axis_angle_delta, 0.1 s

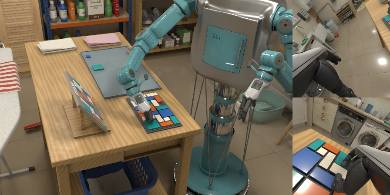R 508 -133 863, -29 13 -95, 50 87 -4, 12, tips 18 28 107, 18 64 108, 7 45 63. L 361 252 1006, -3 0 -100, -100 0 3, 96, tips 15 12 123, 21 -106 124, 4 -106 125. Base. Camera 1524 619 1782, -67 -51 -54, -62 78 3

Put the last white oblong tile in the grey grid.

right position: 0.0 0.0 0.0; gripper: 1.5; thumb: 0.0 -0.2 0.0; index: 0.0 0.3 0.0; middle: 0.0 0.0 0.0
left position: 0.0 0.0 0.0
base: 0.0 0.0 0.0
